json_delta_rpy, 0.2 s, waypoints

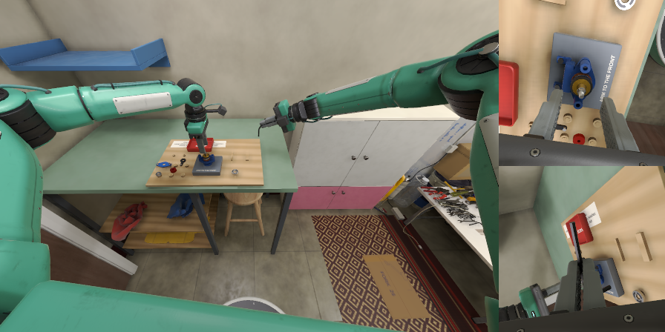R 761 20 178, 21 84 -50, -11 -48 -87, 4. L 643 249 131, 0 0 -100, -99 -12 0, 42. Camera 138 10 535, 71 8 -70, 11 -99 0

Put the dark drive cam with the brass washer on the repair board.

{"right": {"position": {"x": 0.0, "y": -0.3, "z": 0.0}, "grip": 0.00}, "left": {"position": {"x": 0.1, "y": 0.4, "z": -9.6}, "grip": 0.36}}
